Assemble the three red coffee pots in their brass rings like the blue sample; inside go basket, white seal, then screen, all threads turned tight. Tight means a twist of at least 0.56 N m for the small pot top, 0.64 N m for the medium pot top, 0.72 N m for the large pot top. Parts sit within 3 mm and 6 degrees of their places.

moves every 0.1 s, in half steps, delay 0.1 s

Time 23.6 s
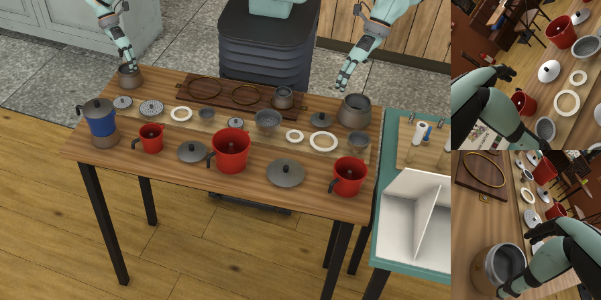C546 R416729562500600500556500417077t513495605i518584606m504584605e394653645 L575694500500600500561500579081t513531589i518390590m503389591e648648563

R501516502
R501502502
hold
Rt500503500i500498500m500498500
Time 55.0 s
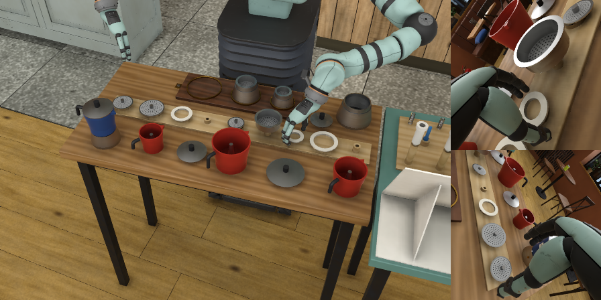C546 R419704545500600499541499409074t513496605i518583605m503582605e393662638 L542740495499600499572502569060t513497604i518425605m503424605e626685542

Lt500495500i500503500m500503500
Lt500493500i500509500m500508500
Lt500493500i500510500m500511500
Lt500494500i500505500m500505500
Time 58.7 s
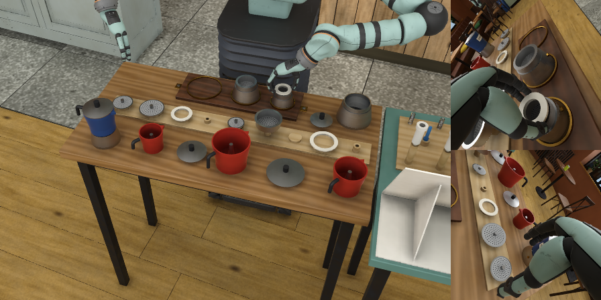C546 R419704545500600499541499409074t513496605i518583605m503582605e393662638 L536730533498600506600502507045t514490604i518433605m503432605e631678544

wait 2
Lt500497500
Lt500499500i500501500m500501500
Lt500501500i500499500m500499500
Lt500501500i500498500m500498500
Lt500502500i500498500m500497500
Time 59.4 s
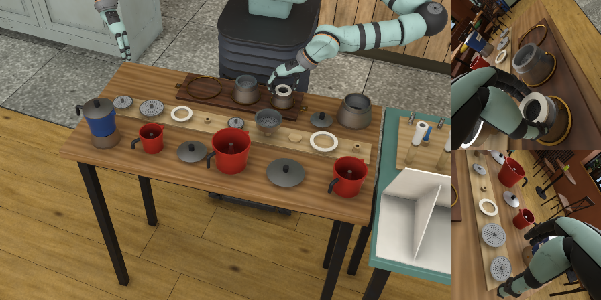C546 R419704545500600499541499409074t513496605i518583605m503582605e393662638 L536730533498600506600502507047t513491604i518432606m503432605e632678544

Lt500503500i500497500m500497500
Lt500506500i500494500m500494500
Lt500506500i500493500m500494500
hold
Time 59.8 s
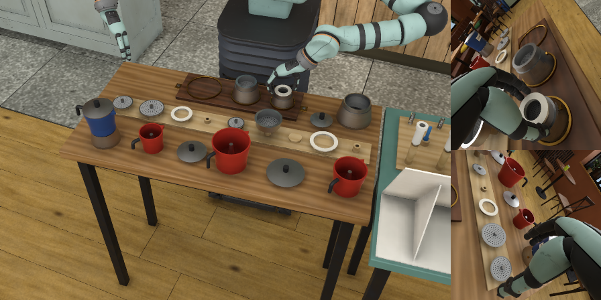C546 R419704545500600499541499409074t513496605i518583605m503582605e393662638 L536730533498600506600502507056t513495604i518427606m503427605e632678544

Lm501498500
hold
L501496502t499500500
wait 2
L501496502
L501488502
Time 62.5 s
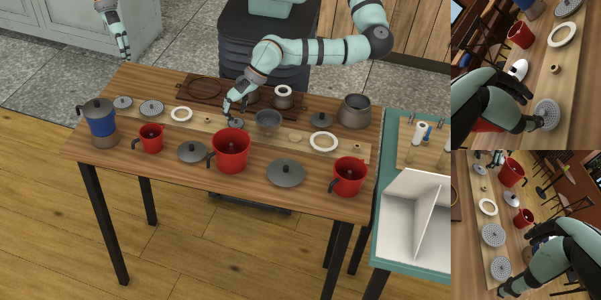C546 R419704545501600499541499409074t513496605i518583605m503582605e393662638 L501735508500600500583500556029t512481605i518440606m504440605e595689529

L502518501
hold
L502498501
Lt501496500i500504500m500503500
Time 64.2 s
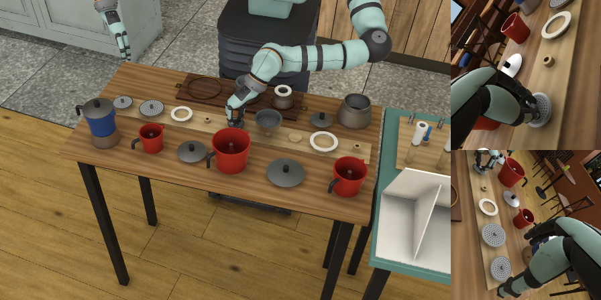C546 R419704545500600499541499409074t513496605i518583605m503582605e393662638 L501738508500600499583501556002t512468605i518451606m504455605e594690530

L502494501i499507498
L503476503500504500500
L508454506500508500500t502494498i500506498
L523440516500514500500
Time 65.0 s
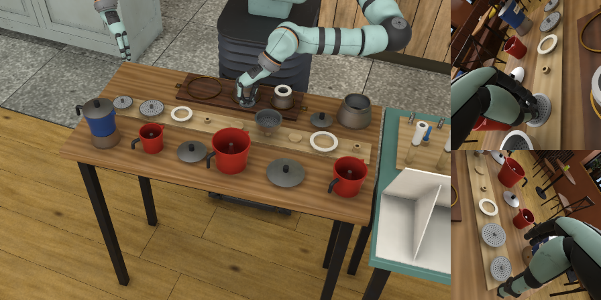C546 R419704545501600499541499409074t513496605i518583605m503582605e393662638 L513722517499600499593501536002t512468605i518451606m504455605e609678530

L583476558502530499500i499507497
L578484557502528499500
L574490554502526499500
L560504543501524498500
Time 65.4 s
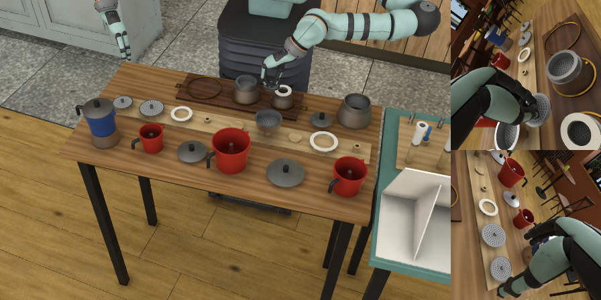C546 R419704545501600499541499409074t513496605i518583605m503582605e393662638 L532718530499600499599501514002t512468605i518451606m504455605e627672538

L544516531501518498500
R501498502 L523514516502510499500
L508504506
hold
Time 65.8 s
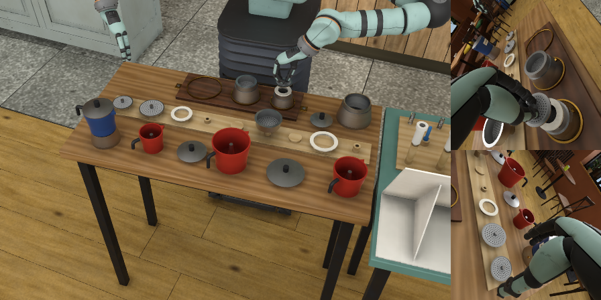C546 R419704545500600499541499409074t513496605i518583605m503582605e393662638 L536721533499600499600501507002t512468605i518451606m504455605e632671542

hold
L502516499509500495500
L502534499517500493500
L500532500513500494500
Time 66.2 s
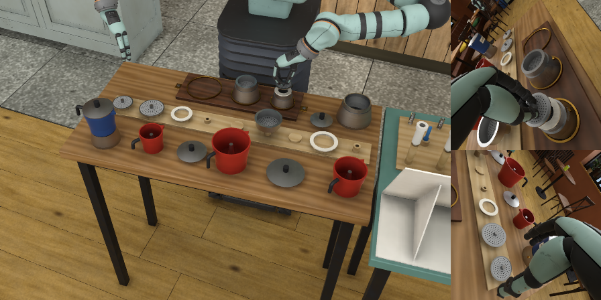C546 R419704546500600499541499409074t513496605i518583605m503582605e393662638 L536726533503600507600497507002t512468605i518451606m504455605e630673541

L502520501
L503508503
hold
hold
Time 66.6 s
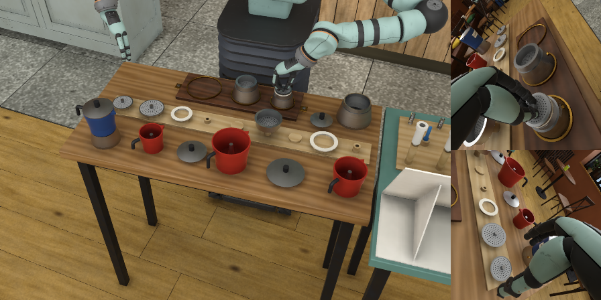C546 R419704545500600499541499409074t513496605i518583605m503582605e393662638 L536728533503600508600496507002t512468605i518451606m504455605e630674541

hold
Lt502494499i500506499
Lt501498500i500502500
Lt500501500i500499500m500499500
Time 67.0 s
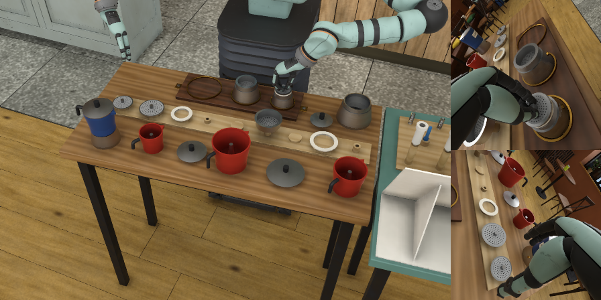C546 R419704545500600499541499409074t513496605i518583605m503582605e393662638 L536728533503600508600496507003t512468605i518451607m504455605e630674541

Lm500498500
Lt500502499i500498499m500497500
Lt500502499i500498499m500497500
Lt500506499i500495499m500494500
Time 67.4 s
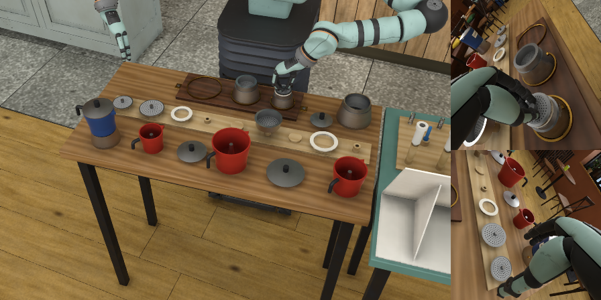C546 R419704545500600499541499409074t513496605i518583605m503582605e393662638 L536728533503600508600496507008t511470604i518448606m504452604e630674541

Lt501511500i500491500m500489501
Lt501509500i500493500
Li500497500
hold
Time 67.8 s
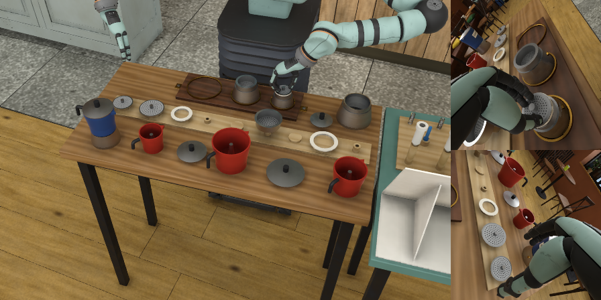C546 R419704545500600499541499409074t513496605i518583605m503582605e393662638 L536728533503600508600496507025t512479604i518441605m503442605e630674541

hold
R506498500
R525508487
R546520472
R564528461
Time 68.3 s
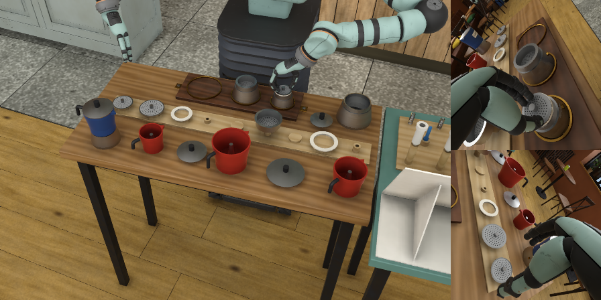C546 R423705543500600500541499409074t513496605i518583605m503582605e393667633 L536728533504600508600496507026t512480604i518441605m503442606e630674541

R574532454 L500494500
R578534451 L501486502
R580536452 L504474501
R580536452498502501500 L513456494498494501500
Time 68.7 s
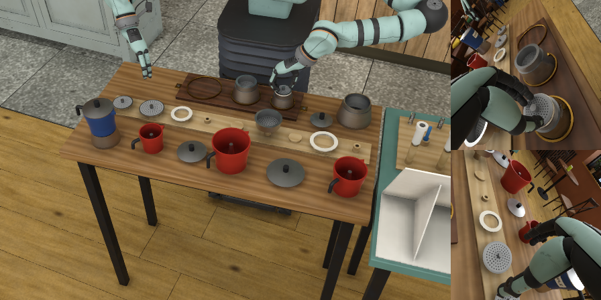C546 R438714533500600500541500409074t513496605i518583605m503582605e397678617 L536726532504600508600496507026t512480604i518441605m503442606e630673541

R580538452 L526444482496488501500
R575540456e544558434 L546442466496484501500
R568542460 L564446453498480501500
R550544471 L574454446498478501500
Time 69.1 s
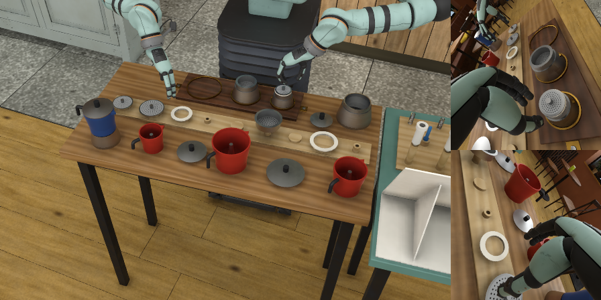C546 R455723522500600500540500409074t513496605i518583605m503582605e405690602 L544715526502600506598497517026t512480604i518441605m503442606e638661547

R532542482 L579460442496478501500
R514528492 L579462442494478502500
L577464443496478499500
L575470443496480499500
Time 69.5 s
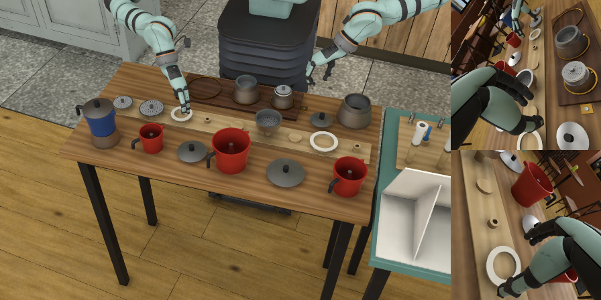C546 R461731518500600499540500409074t513496605i518583605m503582605e409695599 L564705512500600503593498536026t512480604i518441605m503442606e646651557

L572476444496480499500
L562490453498482499500
L546502466498486499500
L526504482498492501500
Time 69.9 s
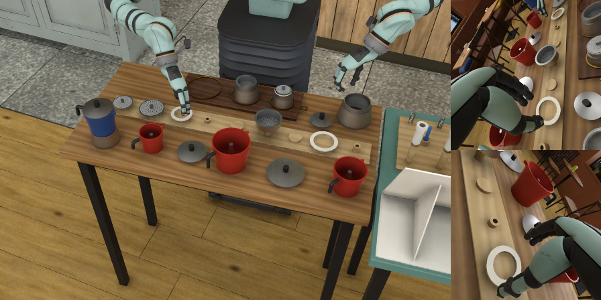C546 R461731518500600499540499408074t513496605i518583605m503582605e409695600 L576703502500600501589499547026t512480604i518441605m503442606e648647562

L507500496498498501500
hold
hold
hold
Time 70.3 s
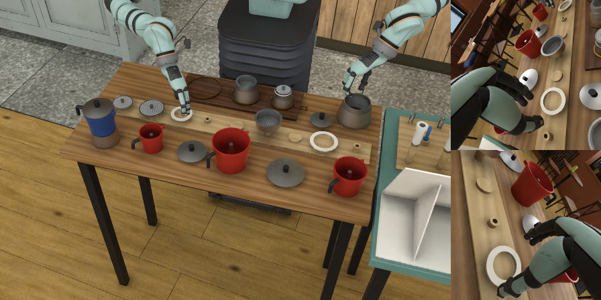C546 R461731518500600499540499408074t513496605i518583605m503582605e409695600 L578704500500600501588500548026t512480604i518441605m503442606e648647562

hold
L499496504
L497496505
hold
hold
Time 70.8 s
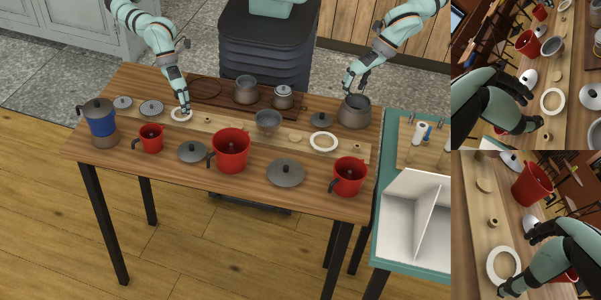C546 R461731518500600499540499408074t513496605i518583605m503582605e409695600 L578704500500600500588500548026t512480604i518441605m503442606e648647562

hold
R499518502
R497540503499500498500
R497542503
R499532502
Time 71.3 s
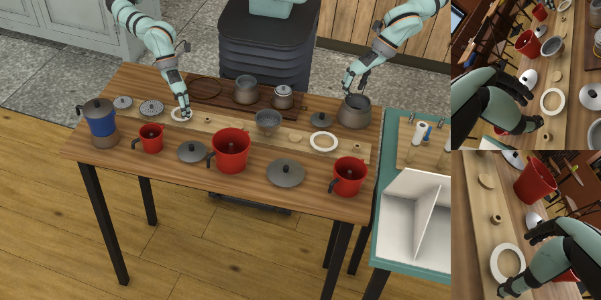C546 R461736518501600499540499408074t513496605i518583605m503582605e410698601 L578704500500600500588500548026t512480604i518441605m503442606e648647562

R501518502
R501504502498500501500
hold
R499496502t500502500i500498500m500497500
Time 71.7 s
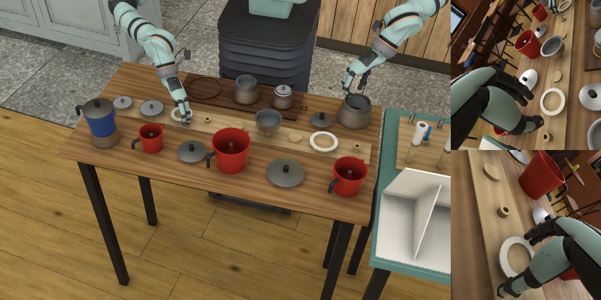C546 R461740518501600499540498409074t513496605i518583605m503582605e411700602 L578704500500600500588500548026t512480604i518441605m503442606e648647562

Rt500508500i500492500m500492500
Rt500505500i500497500m500499500
Rt500504500i500498500m500499500
Rt500500499i500499500m500498500
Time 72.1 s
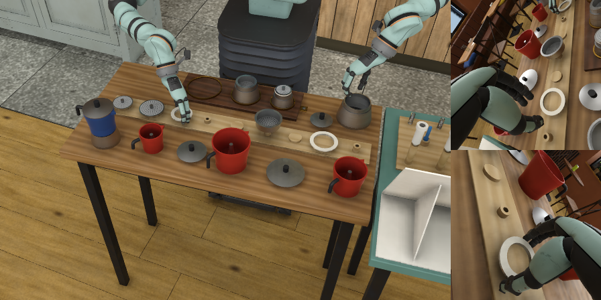C546 R461740518501600499540498409063t513502605i518578606m503579605e411700602 L578704500500600500588500548026t512480604i518441605m503442606e648647562

Rt500503500i500496500m500495500
Rt500504500m500495500
Rt500501500i500496500m500496500
Rt500504500i500499500m500499500
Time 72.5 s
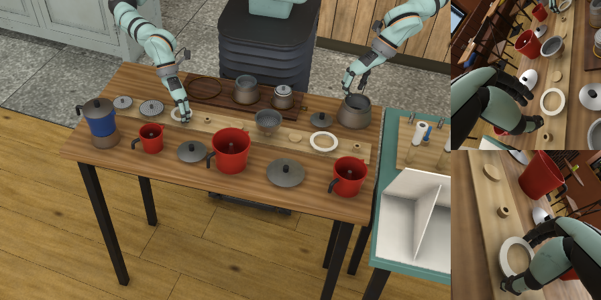C546 R461740518501600499540498409060t513502604i518575605m503574605e411700602 L578704500500600500588500548026t512480604i518441605m503442606e648647562

Rt500505500
R501494502t500507500i500499500
R502476501i500498500
R507456504t500505500i500497500m500498500
R527448515
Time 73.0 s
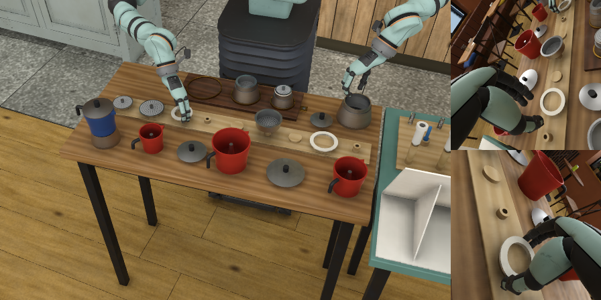C546 R461737518501600499540498408059t513504604i518576605m503576605e410697601 L578704500500600500588500548026t512480604i518441605m503442606e648647562

R549448528
R568454535
R579464538
R582470541
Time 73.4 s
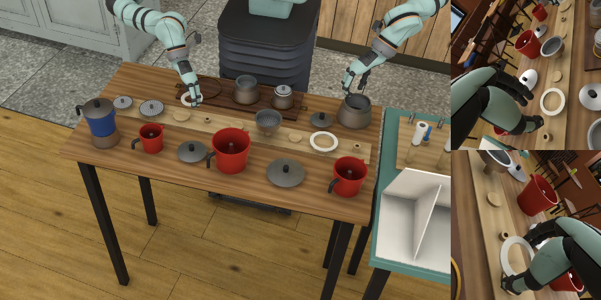C546 R473727524501600498540498408059t513504604i518576605m503575605e412696596 L578704500500600500588500548026t512480604i518441605m503442606e648647562

R584472541
R585476542
R585478542e546512456
R580482540
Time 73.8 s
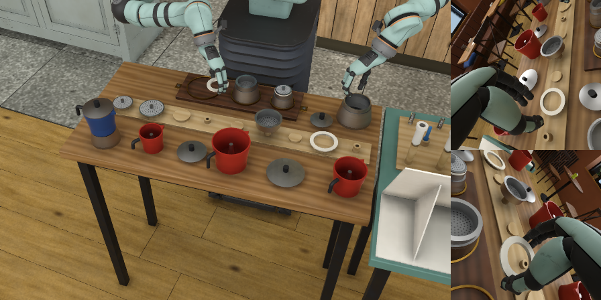C546 R492722533500600498540498408059t513504604i518576605m503575605e420697587 L578704500500600501588500548026t512480604i518441605m503442606e648647562

R573488537
R559502531500498500500
R541514521
R522510512
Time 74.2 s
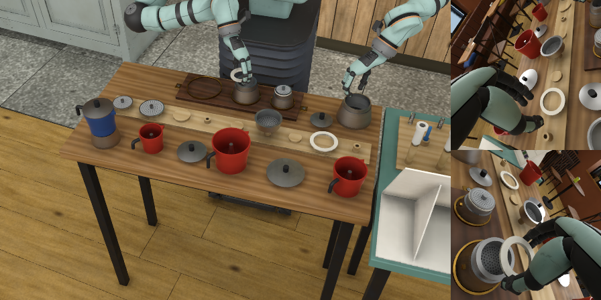C546 R508722540500600498541498409059t513504604i518576605m503575605e429700581 L578704500500600501588500548026t512480604i518441605m503442606e648647562

R506502507
hold
hold
R497508503499500502500
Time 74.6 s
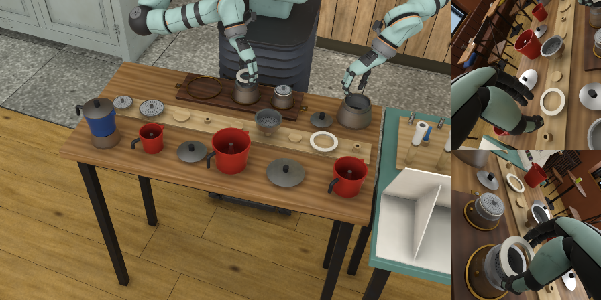C546 R509723541500600498541498409059t513504604i518576605m503575605e430701581 L578704500500600500588500548026t512480604i518441605m503442606e648647562

R497518505498500507500
R497520505
R499516502499500502500
R499508502
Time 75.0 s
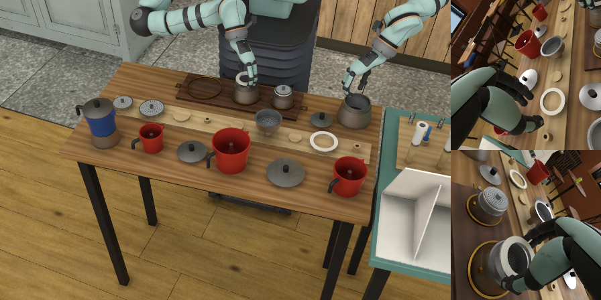C546 R509727541497600497541499409059t513504604i518576605m503575605e430703582 L578704500500600500588500548026t512480604i518441605m503442606e648647562

hold
R499498502
hold
Rt500503500i500498500
Rt500501500i500499500m500499500
Rt500499500i500501500m500501500
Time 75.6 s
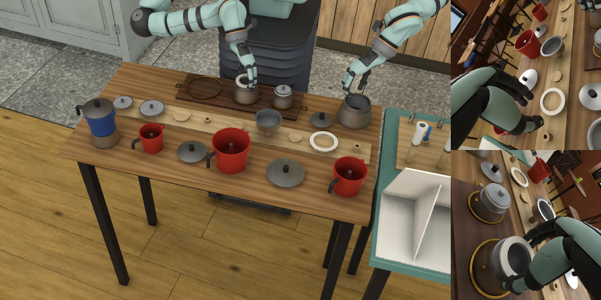C546 R509728541497600497541499409060t513503604i518576605m503575605e430703582 L578704500500600500588500548026t512480604i518441605m503442606e648647562

Rt500499500i500502500m500502500
Rt500498500i500502500m500503500
Rt500497500i500503500m500503500 L499496502
Rt500494500i500505500m500505500
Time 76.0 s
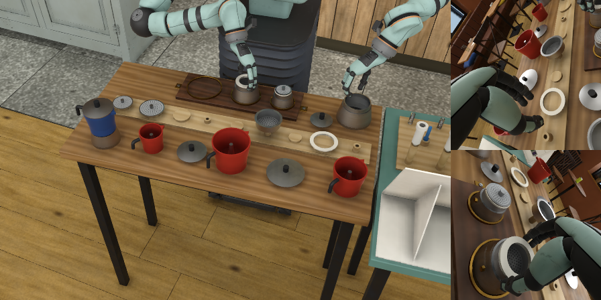C546 R509728541497600497541499409066t513501604i518579605m503579605e430703582 L578704500500600500588500548026t512480604i518441605m503442606e648647562

Rt500493500i500505500m500506500
hold
hold
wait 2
R499496502
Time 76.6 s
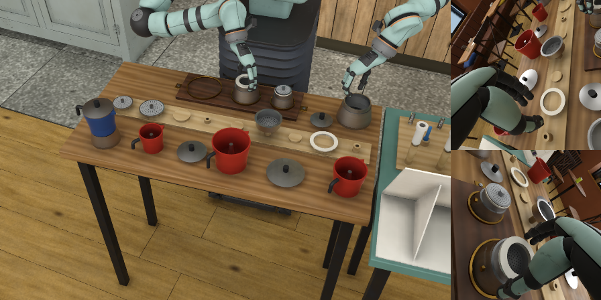C546 R509727541497600497541499409077t513494604i518583605m503584605e430703582 L578704500500600500588500548026t512480604i518441605m503442606e648647562

hold
R499494502
R499488502
R497478503
R479462500
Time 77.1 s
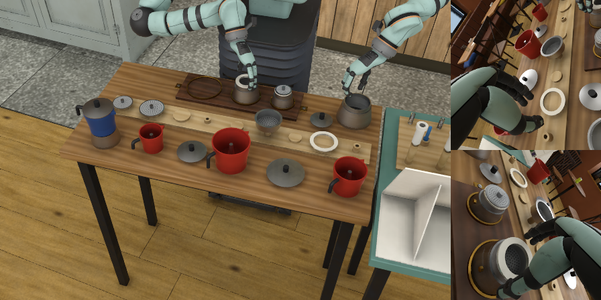C546 R508724541497600497541499409077t513494604i518583605m503584605e430702581 L578704500500600500588500548026t512480604i518441605m503442606e648647562

R455454496t500504500i500497500m500498500
R426464496501500498500t500510500i500491500m500492500
R402482492t500513500i500488500m500489500
R391494491t500513500i500488500m500489500
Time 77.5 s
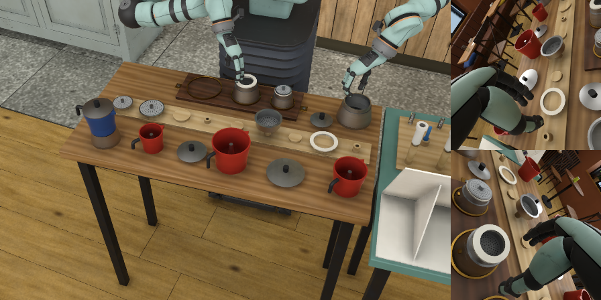C546 R493718539498600498541499409061t513503604i518575605m503577605e418695588 L578704500500600501588500548026t512480604i518441605m503442606e648647562

R390500492t500513500i500488500m500488500e433484579
R389504490502500499500t500513500i500488500m500488500e444484580
R391506489t500510500i500490500m500488500
R391504489t500503500i500495500m500494500
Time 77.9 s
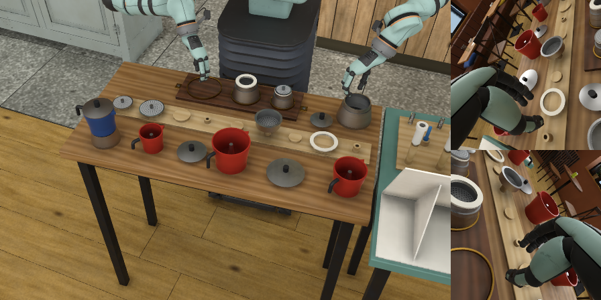C546 R466719536499600499541499409029t513519604i518560605m503561606e404690605 L578704500500600500588500548026t512480604i518441605m503442606e648647562

R389504490t500502500i500497500m500495500
R390506492500500500500i500497499m500498499
R391506491502500499500t501511497i500492498m500496498
R391506489t500501500i500499500m500499500e488484537
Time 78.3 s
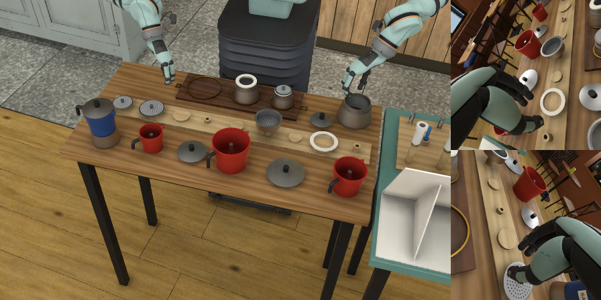C546 R441721534499600500541500409019t513524603i518554604m503557604e398684619 L578704500500600500588500548026t512480604i518441605m503442606e648647562

R393506489500502500500t501507499i500496500m500497500e494492529
R396510492500502500500t500497501i500504501m500501501
R404514492500500500500
R426526494
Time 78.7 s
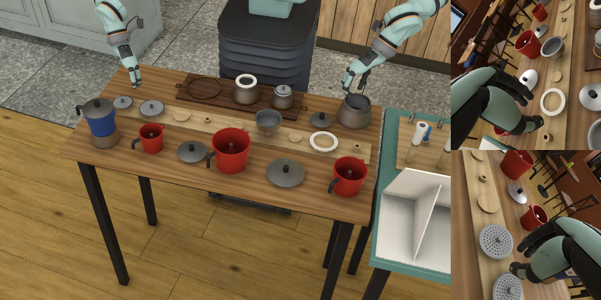C546 R422724532501600500541500409021t513523604i518556605m503557605e396682624 L578704500500600500588500548026t512480604i518441605m503442606e648647562

R449532496
R475522499
hold
hold
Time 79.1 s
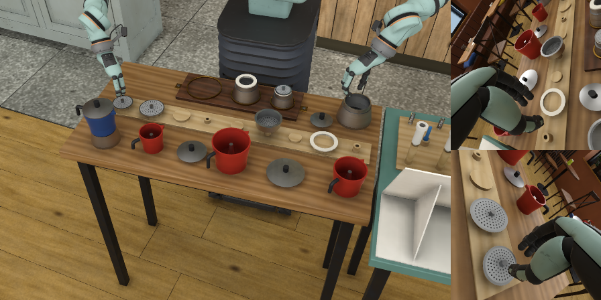C546 R414729531500600500541500409024t513522604i518558605m503558605e397684624 L578704500500600500588500548026t512480604i518441605m503442606e648647562

hold
R501496502502500499500
hold
R501508502
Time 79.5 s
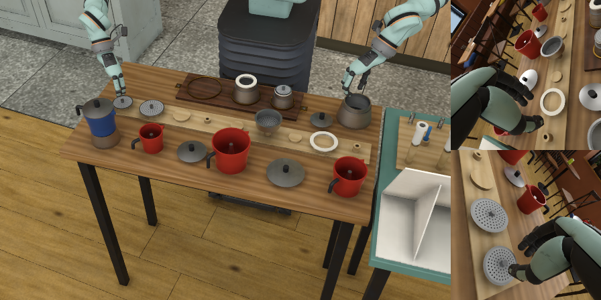C546 R415729531501600501541500409024t513522604i518558605m503558605e397684624 L578704500500600500588500548026t512480604i518441605m503442606e648647562

R502530501
R502540501
R501536502
R501526502
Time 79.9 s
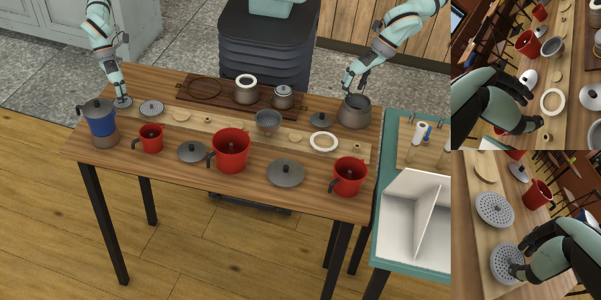C546 R415736531501600501541500409024t513522604i518558605m503558605e399688624 L578704500500600500588500548026t512480604i518441605m503442606e648647562

hold
hold
hold
Rt500505500i500495500m500495500
hold
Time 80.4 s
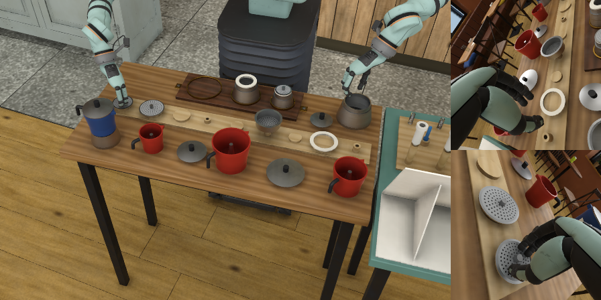C546 R415738531500600501541500409022t513522604i518557605m503557605e399689624 L578704500500600500588500548026t512480604i518441605m503442606e648647562

Ri500495500m500495500
Rt500503500i500495500m500495500
Rt500503500i500495500m500495500
Rt499503500i500495500m500495500
